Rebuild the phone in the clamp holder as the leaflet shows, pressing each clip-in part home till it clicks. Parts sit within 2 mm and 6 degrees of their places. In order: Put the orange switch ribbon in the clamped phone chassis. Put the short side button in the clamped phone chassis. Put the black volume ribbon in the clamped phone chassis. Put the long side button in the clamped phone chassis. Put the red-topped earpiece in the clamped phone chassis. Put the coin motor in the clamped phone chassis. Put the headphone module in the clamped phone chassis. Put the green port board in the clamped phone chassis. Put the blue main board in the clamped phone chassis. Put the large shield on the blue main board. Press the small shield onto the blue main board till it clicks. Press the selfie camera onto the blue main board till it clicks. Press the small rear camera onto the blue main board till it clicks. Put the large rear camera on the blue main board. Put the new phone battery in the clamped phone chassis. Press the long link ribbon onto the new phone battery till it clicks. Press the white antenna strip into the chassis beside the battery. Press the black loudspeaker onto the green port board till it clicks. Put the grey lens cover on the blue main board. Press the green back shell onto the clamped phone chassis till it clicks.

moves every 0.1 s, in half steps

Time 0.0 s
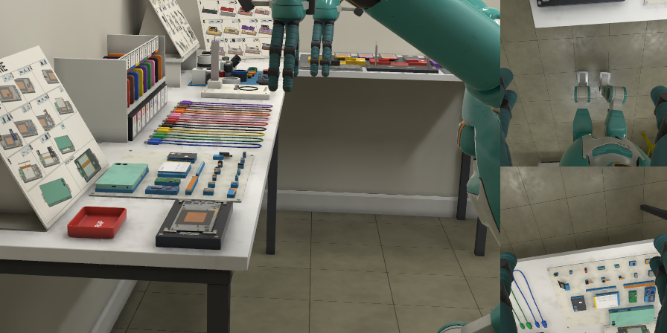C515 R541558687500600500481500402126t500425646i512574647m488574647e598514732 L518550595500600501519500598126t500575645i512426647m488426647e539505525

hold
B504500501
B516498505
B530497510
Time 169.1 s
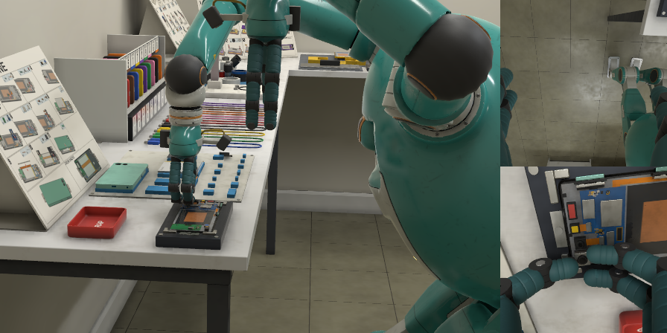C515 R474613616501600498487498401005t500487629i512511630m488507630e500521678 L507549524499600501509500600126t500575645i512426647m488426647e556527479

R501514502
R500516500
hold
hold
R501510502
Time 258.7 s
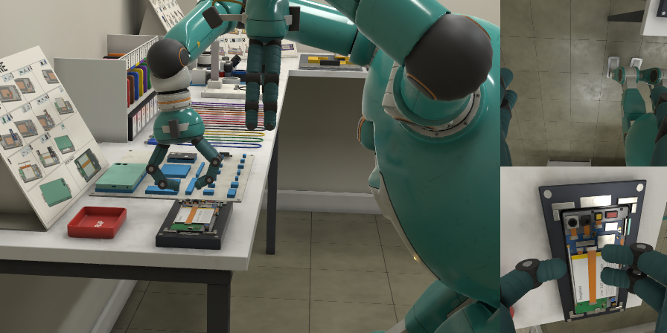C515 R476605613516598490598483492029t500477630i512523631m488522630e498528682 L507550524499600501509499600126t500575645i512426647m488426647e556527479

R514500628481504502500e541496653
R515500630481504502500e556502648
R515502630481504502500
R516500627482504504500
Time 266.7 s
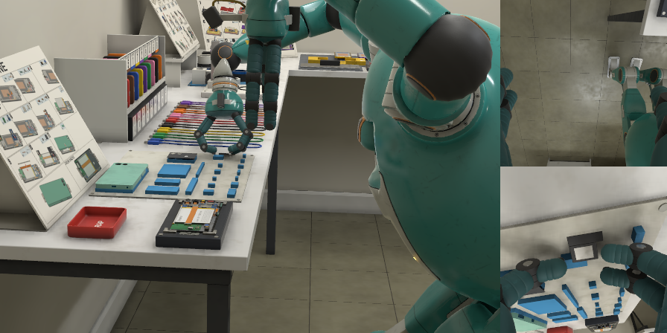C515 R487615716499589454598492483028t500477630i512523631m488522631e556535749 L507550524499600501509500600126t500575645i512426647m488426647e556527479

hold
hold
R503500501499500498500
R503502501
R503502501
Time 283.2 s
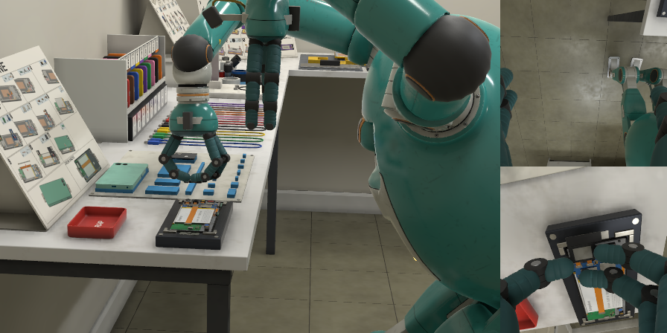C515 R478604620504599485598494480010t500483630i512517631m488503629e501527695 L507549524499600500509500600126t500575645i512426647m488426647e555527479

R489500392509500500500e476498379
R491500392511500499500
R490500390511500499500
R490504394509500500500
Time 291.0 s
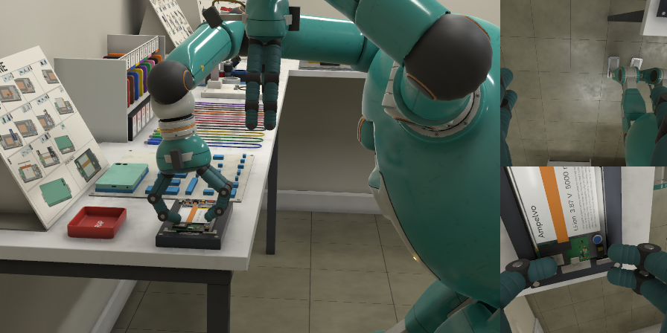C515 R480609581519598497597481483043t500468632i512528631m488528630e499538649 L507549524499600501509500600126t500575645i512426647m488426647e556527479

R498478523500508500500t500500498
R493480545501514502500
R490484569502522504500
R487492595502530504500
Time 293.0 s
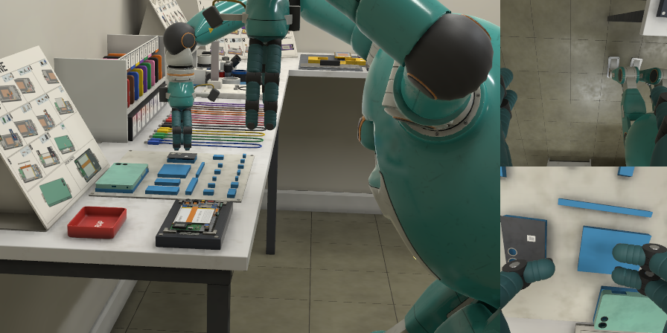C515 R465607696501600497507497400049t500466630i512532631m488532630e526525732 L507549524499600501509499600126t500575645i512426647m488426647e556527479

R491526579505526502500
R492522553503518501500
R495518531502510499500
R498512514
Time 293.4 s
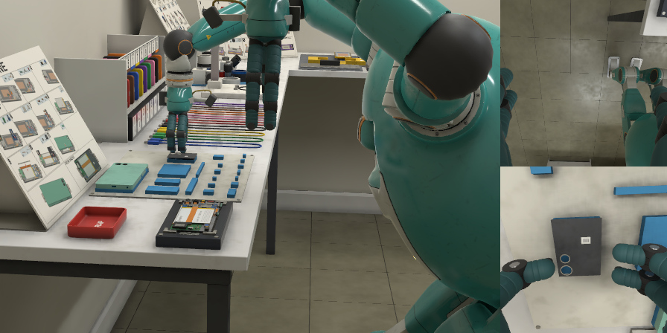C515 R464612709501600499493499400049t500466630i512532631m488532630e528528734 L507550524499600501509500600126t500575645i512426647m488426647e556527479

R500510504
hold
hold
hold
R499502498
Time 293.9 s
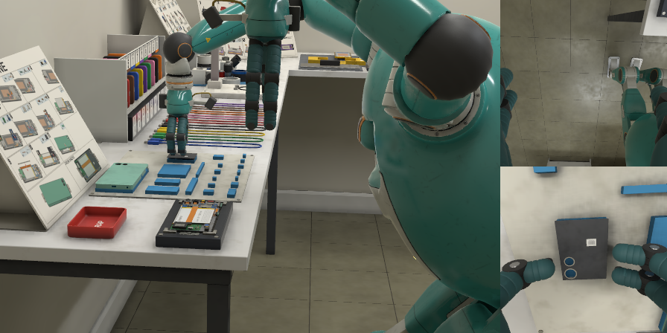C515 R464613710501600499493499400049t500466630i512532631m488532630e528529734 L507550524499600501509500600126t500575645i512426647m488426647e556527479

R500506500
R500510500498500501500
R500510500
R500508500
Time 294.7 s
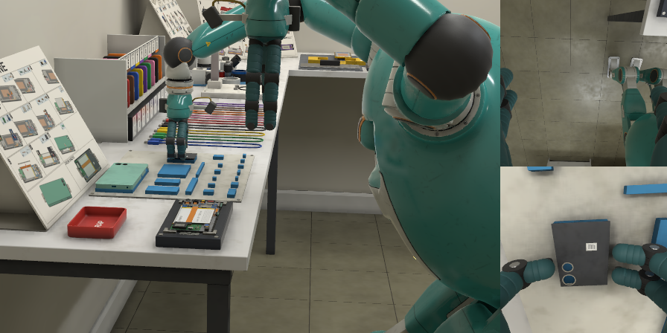C515 R463616709500600498493498400049t500466630i512532631m488532630e528530734 L507550524499600501509500600126t500575645i512426647m488426647e556527479

R500500500500502500500
R500502500
hold
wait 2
Rt500505500i500495500m500495500
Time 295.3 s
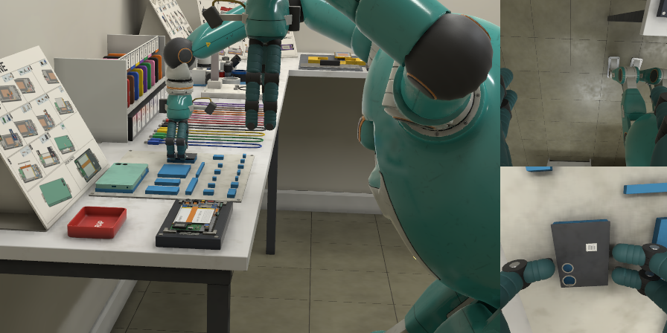C515 R463616709500600498492498400049t500466630i512532631m488532630e527530734 L507550524499600501509500600126t500575645i512426647m488426647e556527479

hold
Ri500495500m500495500
Rt500506500i500495500m500495500
Rt500502500i500499500m500499500
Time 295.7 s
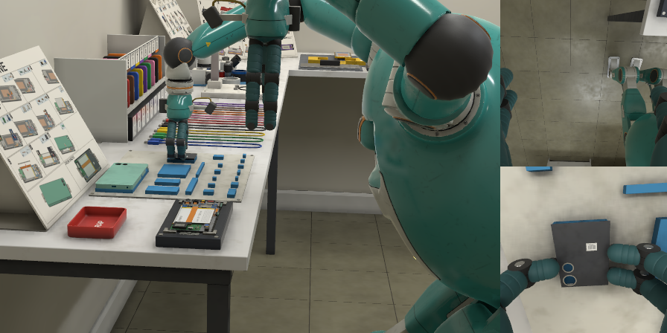C515 R463616709500600498492498400040t500471630i512528631m488528631e527530734 L507549524499600501509500600126t500575645i512426647m488426647e556527479

Rt500503499i500498499
Rm500499499
Rt500503498i500498499m500498499
Rt500503499
hold
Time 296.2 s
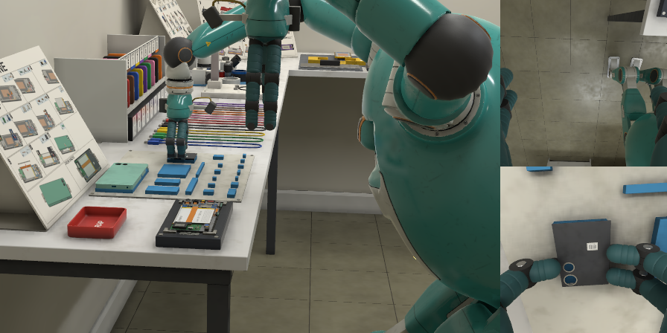C515 R463616709500600498492498400039t500472629i512527630m488527630e528530734 L507550524499600501509500600126t500575645i512426647m488426647e556527479

hold
R501496502
R502490499
R500482491
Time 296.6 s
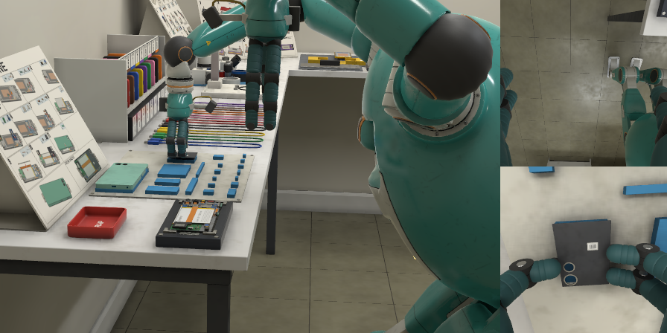C515 R464615710500600498492498400038t500472630i512527630m488527630e528530735 L507550524499600501509500600126t500575645i512426647m488426647e556527479

R501476479
R506472462
R510468442e493476486
R514474421
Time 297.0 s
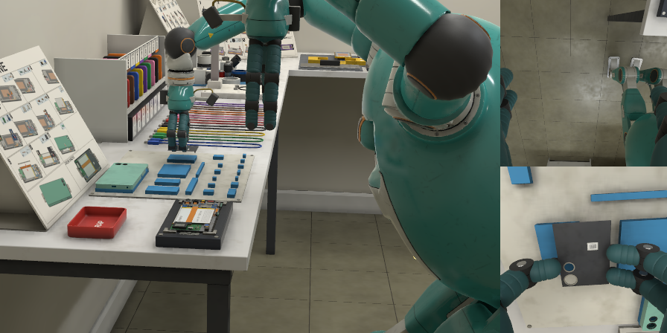C515 R465609701500600498492499400038t500472630i512527630m488527630e527526733 L507550524499600500509500600126t500575645i512426647m488426647e556527479

R516482402
R518490397
R518496397
R519500398e463484453
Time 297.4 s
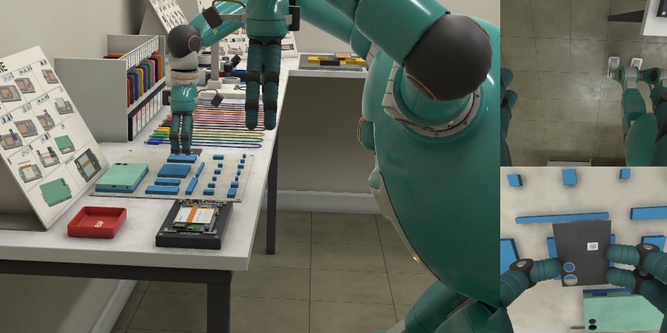C515 R469606680500600499492499400038t500472630i512527630m488527630e521523726 L507549524499600500509500600126t500575645i512426647m488426647e556527479

R518500397
R516500398
R516502398
R517500399
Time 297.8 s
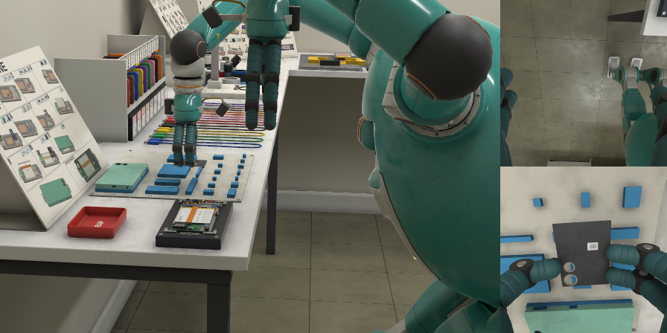C515 R472607657500600499492499400038t500472630i512527630m488527630e512521713 L507550524499600500509500600126t500575645i512426647m488426647e556527479

R519500398
R519498398e468492427
R517500399498502501500e471494425
R517500399e474498422
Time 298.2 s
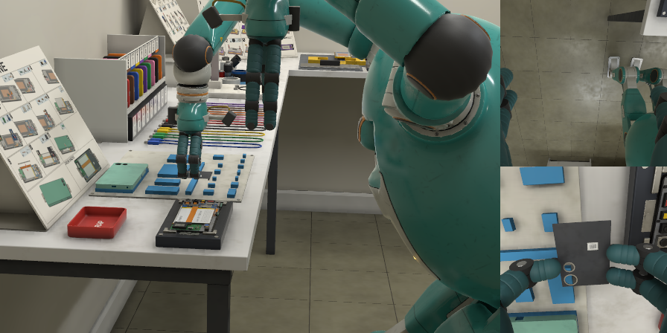C515 R476606635500600499491499400038t500472630i512527630m488527630e504520697 L507550524499600500509500600126t500575645i512426647m488426647e556527479

R518500401e479500422
R516504415e485500430
R511508435
R506512457e495500460
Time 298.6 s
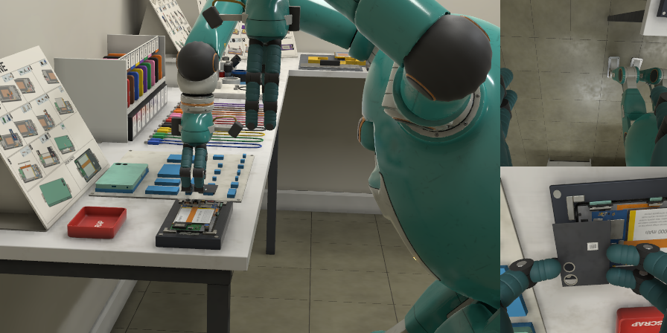C515 R479607616500600498491498400038t500472630i512527630m488527630e501520682 L507549524499600500509500600126t500575645i512426647m488426647e556527479

R503514474e498496468
R501512488e499498485
R501508497498498501500e499500494
R500504500
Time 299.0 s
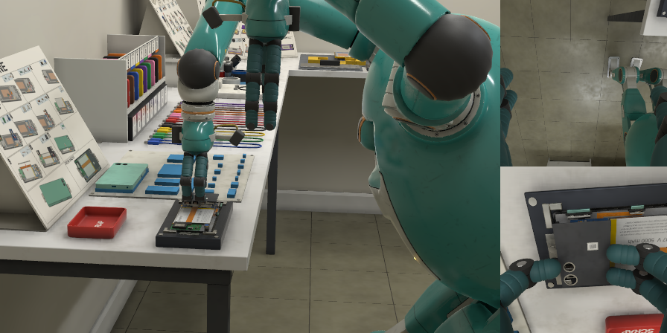C515 R480610612501600498491498400038t500472630i512527630m488527630e500520677 L507550524499600500509500600126t500575645i512426647m488426647e556527479

hold
hold
R499504503
R499506503
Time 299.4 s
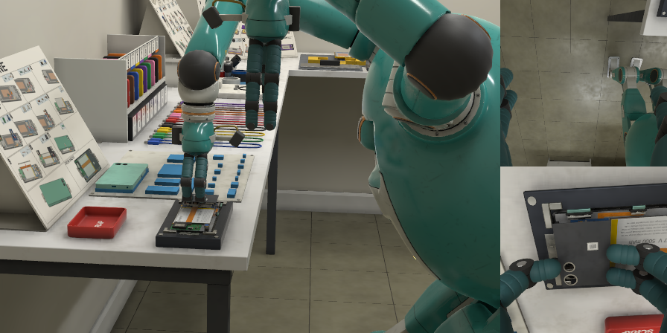C515 R480610613500600497492497400038t500472630i512527630m488527630e500520677 L507550524499600501509500600126t500575645i512426647m488426647e556527479

R500506500
R500506500
R500506500
R500506500
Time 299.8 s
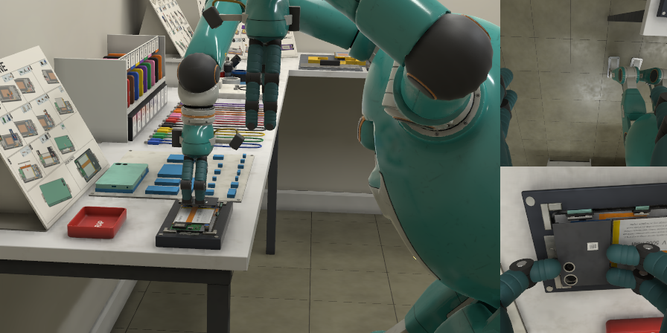C515 R479612613500600497492497400038t500472630i512527630m488527630e500520677 L507550524499600501509500600126t500575645i512426647m488426647e556527479

hold
hold
hold
Re504490494
R500502500
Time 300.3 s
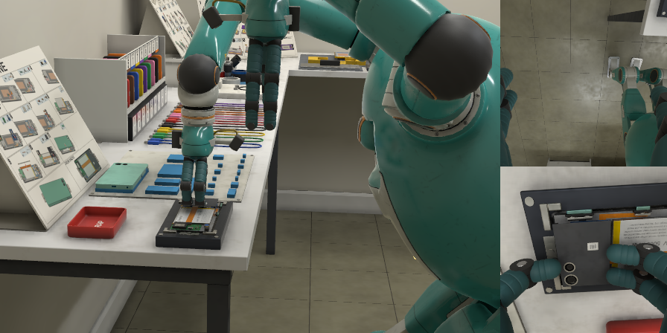C515 R479612613500600497492497400038t500472630i512527630m488527630e500520677 L507550524499600500509500600126t500575645i512426647m488426647e556527479

R500500500501500502500
hold
hold
hold
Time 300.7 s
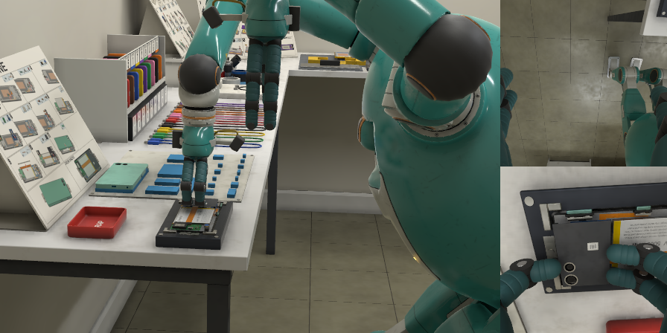C515 R479612613499600498492498400038t500472630i512527630m488527630e500519676 L507549524499600501509500600126t500575645i512426647m488426647e556527479

R500506500
R500512500e499500494
R500518500e499500489
R500522500e498504492
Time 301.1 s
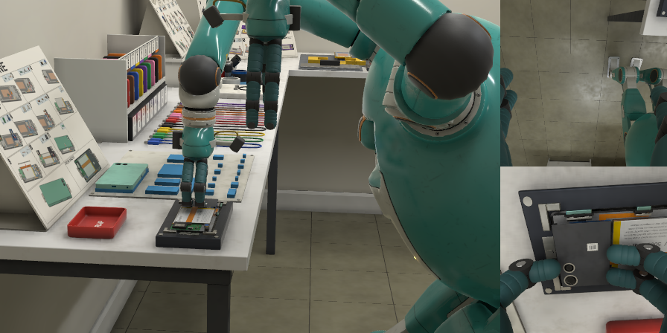C515 R479613612499600497492497400039t500471629i512527629m488527630e501518675 L507549524499600500509500600126t500575645i512426647m488426647e556526479

R500528500e497510493
R501530502e496510491
R499530503
R499528503
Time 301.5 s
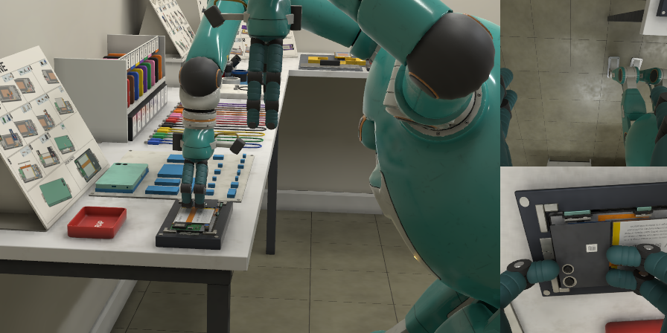C515 R479613612499600497492497400039t500470628i512527628m488527628e501518674 L508549524499600500509500600126t500575645i512426647m488426647e556526479

R499520503
R499512503
R499504503
R499500503
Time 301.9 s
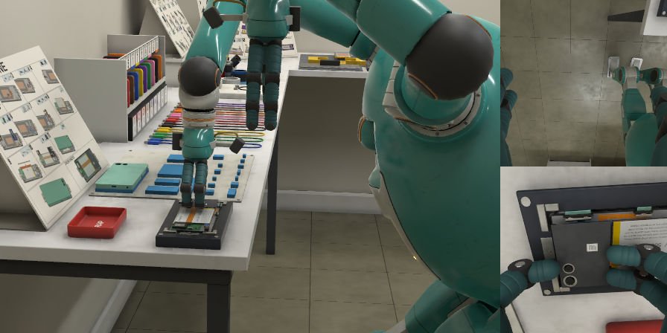C515 R479613612499600497492497400039t500471629i512527629m488527629e501518675 L507550524499600501509500600126t500575645i512426647m488426647e556527479

R499500503
R500500500
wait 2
Rt500502499m500498500
Rt500499499i500501500m500501500
Rt500496500i500504500m500504500
Rt500495501i500505501
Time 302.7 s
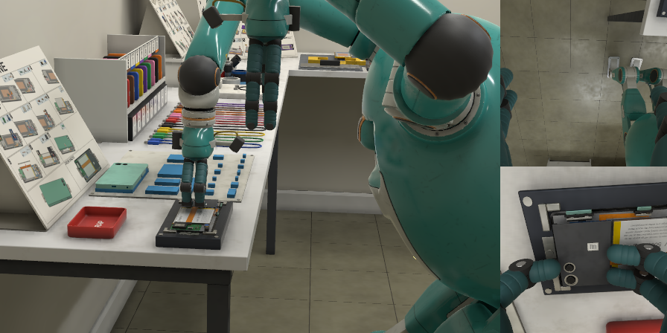C515 R479613613500600498492498400040t500471629i512528630m488528630e501518675 L507549524499600501509500600126t500575645i512426647m488426647e556526479

Rt500496501i500505501m500505501
R500500500t500498500m500503501
Ri500504501
Rm500502501
Ri500503501m500502501
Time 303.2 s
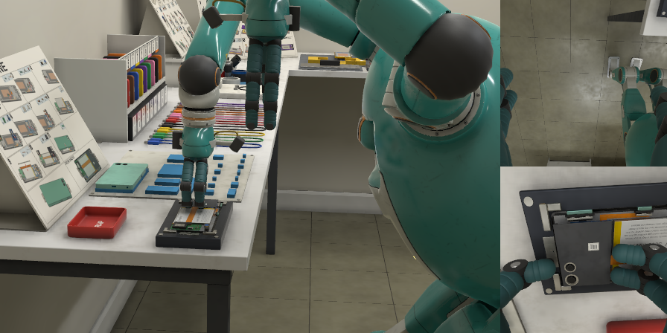C515 R480612613500600498492498400047t500467629i512532630m488531630e501517675 L507549524499600501509500600126t500575645i512426647m488426647e556526479

R500498500
R500494500m500502501
R500490500i500500501m500501500
R498484501i500499500m500499500
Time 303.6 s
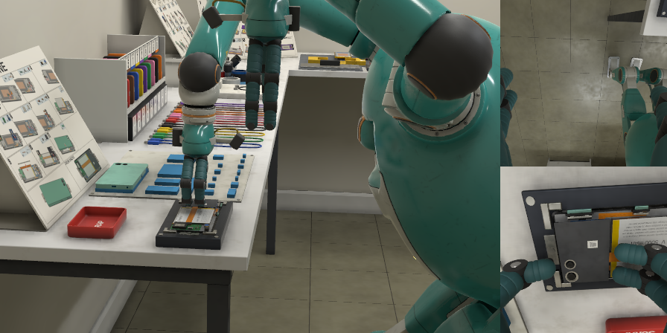C515 R480611613500600498492498400049t500467629i512534631m488533631e501517675 L507550524499600501509500600126t500575645i512426647m488426647e556526479

R498478501
R500478500
R500484500
R500492500
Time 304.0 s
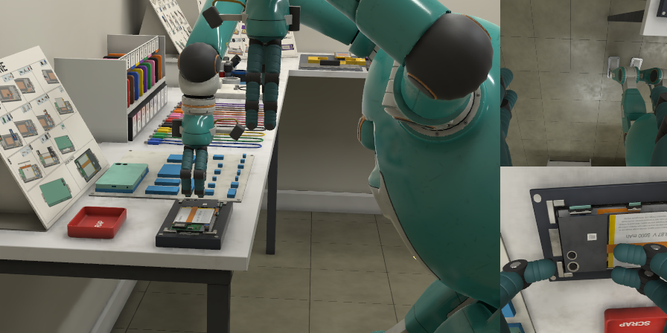C515 R479607613499600498492498400048t500467629i512533631m488532631e502515676 L507549524499600501509500600126t500575645i512426647m488426647e556526479

R500496500
hold
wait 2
Rt500498502i500501501m500502501
Rt500491509i500510509m500511509
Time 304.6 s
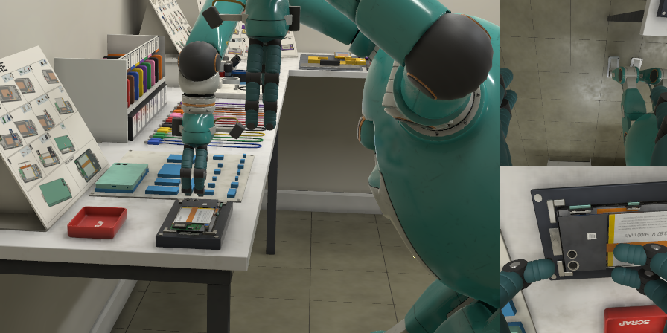C515 R479606613500600498492498400049t500467630i512533631m488532631e502514676 L507549524499600501509500600126t500575645i512426647m488426647e556526479

Rt500477516i500525515m500526515
Rt500465514i500530514m500531514
Rt500473507i500525507m500525507
Rt500483500
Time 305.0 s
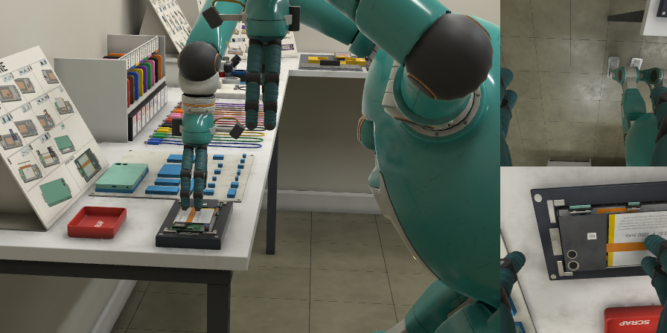C515 R479606613500600498492498400119t500431647i512567647m488568648e502514676 L507549524499600501509500600126t500575645i512426647m488426647e556526479

Rt500492498i500509499m500509499
Rt500495499
hold
hold
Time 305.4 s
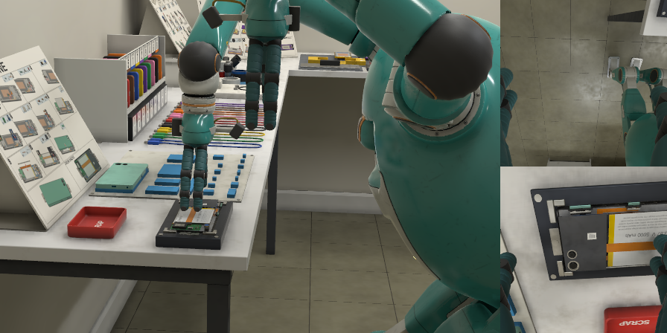C515 R479606613500600498492498400126t500425645i512573646m488574647e502514676 L507550524499600501509500600126t500575645i512426647m488426647e556526479

R500494500t500512500i500491500m500491500
R498488501i500487500m500488500
R494482505498496501500t500511500i500488500m500489500
R488480512500488500500t500508500i500489500m500489500
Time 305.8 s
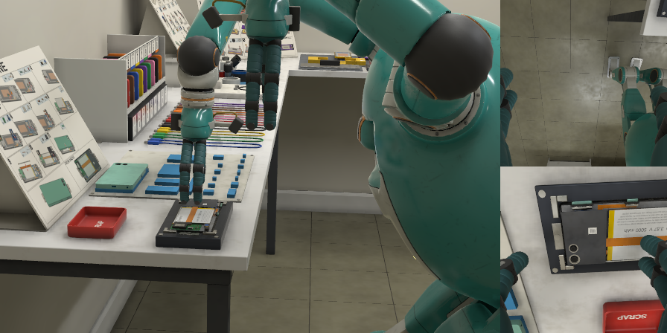C515 R478603614499600497494497400106t500438646i512560647m488561647e503514677 L507550524499600501509500600126t500575645i512426647m488426647e556526479

R479486525500476500500t500506500i500488500m500489500
R468494539500466500500t500506500m500489500
R454498553502454499500t500506500i500495500m500496500
R446498563502442499500t500507500i500498500m500496500
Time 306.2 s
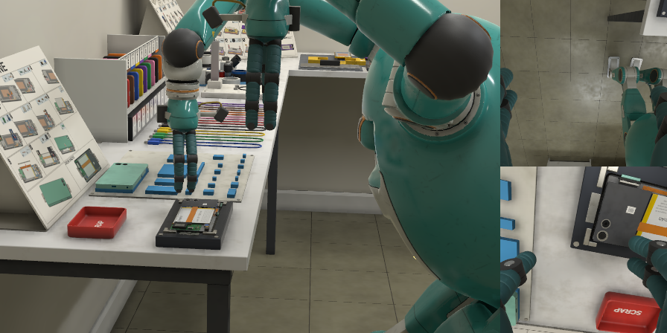C515 R470602623500600498524498403088t500446646i512550647m488551647e502516684 L507550524499600501509500600126t500575645i512426647m488426647e556526479

R443500567502438499500t500498500i500497500m500498500
R444502568500438500500t500499500i500495500m500495500
R441502567500436500500t500503499i500499500m500499500
R441500567503436501500t500505500i500498500m500498500
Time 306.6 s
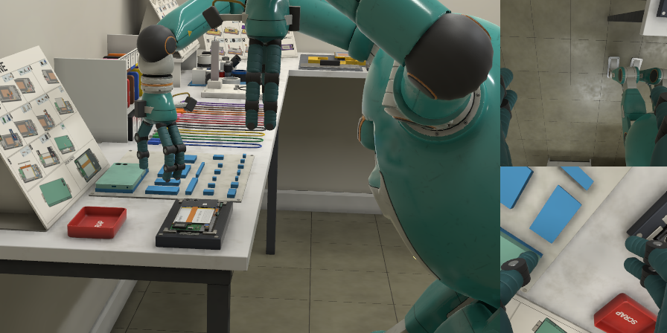C515 R457602638501600498566497425082t500448646i512547647m488548647e502523694 L507549524499600501509500600126t500575645i512426647m488426647e556526479

R443500567503436501500t500503500i500502500m500501500
R444500568503436501500t500501500
R444502568501438502500
R445504566501438502500
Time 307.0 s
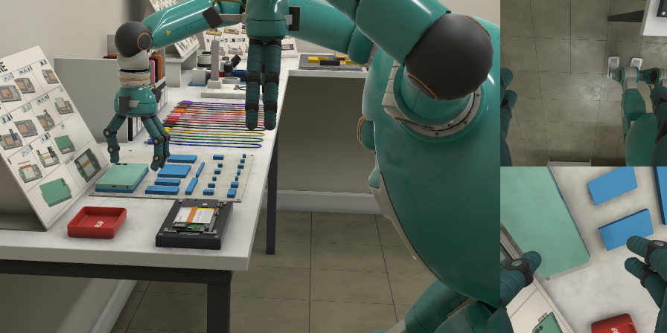C515 R445602654501600499593499463082t500450646i512548647m488548647e502529699 L507549524499600501509500600126t500575645i512426647m488426647e556526479

R453512555503446501500
R463520544503458501500
R476522529500472500500
R486518518500484500500
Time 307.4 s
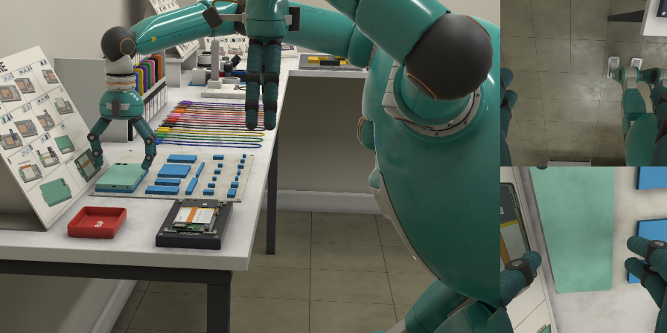C515 R438606662501600500600499490082t500450646i512549647m488548647e501534699 L507550524499600501509500600126t500575645i512426647m488426647e556526479

R493514508501492502500
R496510502
hold
hold
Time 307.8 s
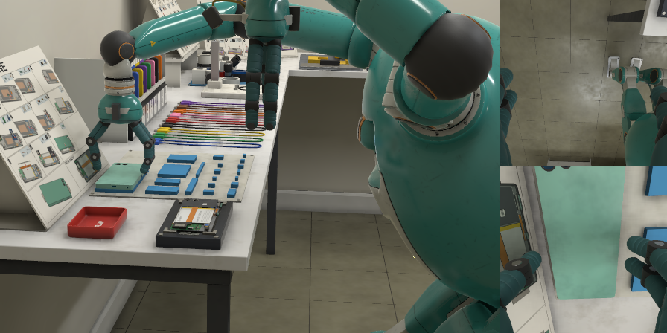C515 R437608663501600500600499493082t500450646i512549647m488548647e500536699 L507550524499600501509500600126t500575645i512426647m488426647e556526479

hold
R500504500
R500508500
R500512500
R500512500e498498496
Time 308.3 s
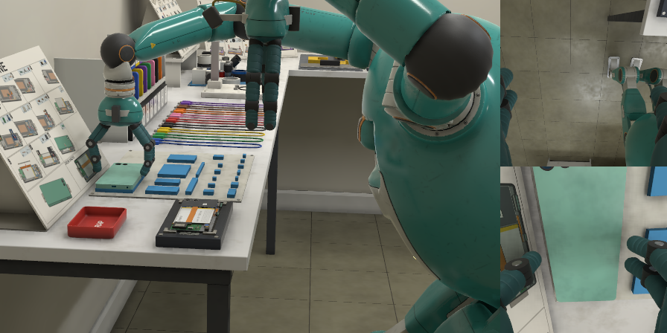C515 R437610663500600500600500492082t500450646i512549647m488548647e500536699 L507550524499600501509500600126t500575645i512426647m488426647e556526479

R500512500
R501510497499500498500
R502510499
R500508500
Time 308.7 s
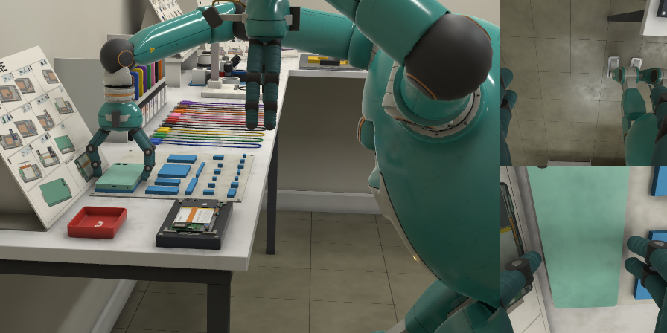C515 R438612663501600500600499492082t500450646i512549647m488548647e500537698 L507549524499600501509500600126t500575645i512426647m488426647e556527479

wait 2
R500500500
hold
Rt500504500i500496500m500496500
Rt500505500i500495500
Ri500495500m500496500
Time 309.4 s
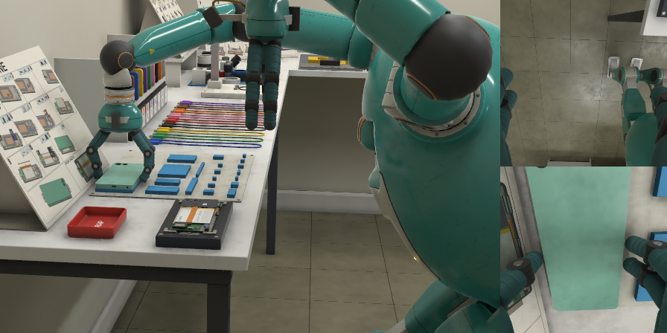C515 R438613663501600500600499492076t500453646i512546647m488546647e500537698 L507550524499600501509500600126t500575645i512426647m488426647e556527479

Rt500503500i500495500m500496500
Ri500495500m500495500
Rt500497500i500501500
Rt500501500i500499500m500499500
Rt500505500i500497500m500498500
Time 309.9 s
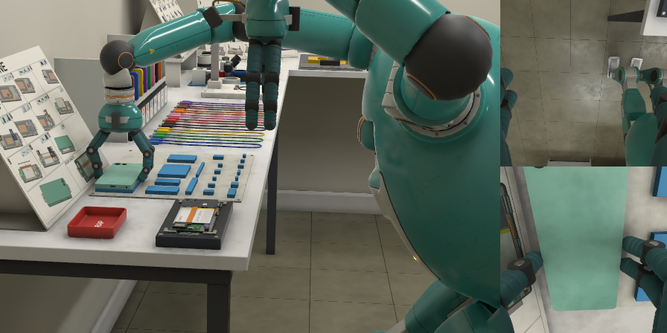C515 R438613663501600500600499492073t500453646i512543647m488543647e500537698 L507550524499600501509500600126t500575645i512426647m488426647e556527479

Rt500510499i500493499m500496499
Rm500495499
Rt500510499i500492499m500493499
Ri500491500m500492500
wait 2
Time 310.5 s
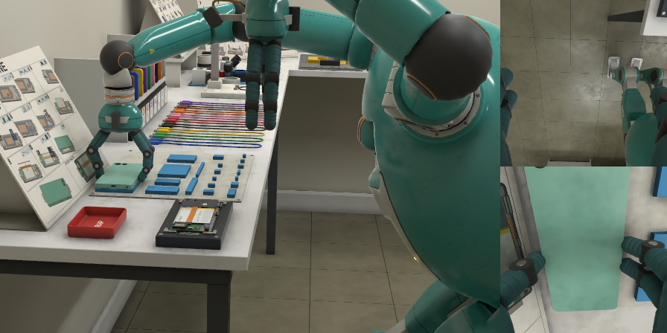C515 R438613663501600500600499492070t500455645i512542647m488542647e500537698 L507550524499600501509500600126t500575645i512426647m488426647e556527479

R500494500
R500488500
R504482494
R510478484
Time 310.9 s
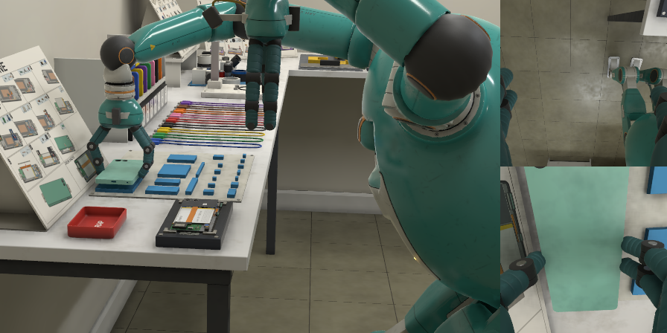C515 R438610662501600500600499492070t500455645i512542647m488542647e500536698 L507550524499600501509500600126t500575645i512426647m488426647e556527479

R519472469
R528468456
R540472439
R547480427
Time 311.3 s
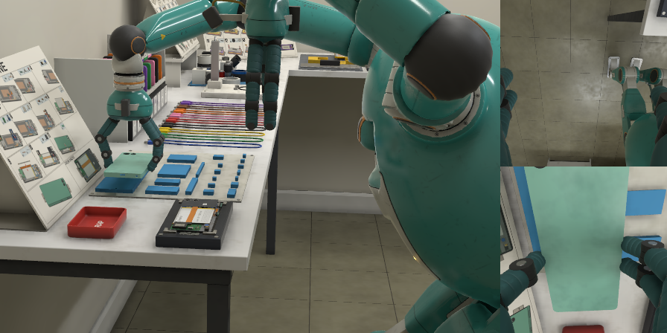C515 R445604651501600500600499492070t500455645i512542647m488542647e501531697 L507549524499600500509500600126t500575645i512426647m488426647e556527479

R550490419
R550496419
R551500421
R552500418500500500500
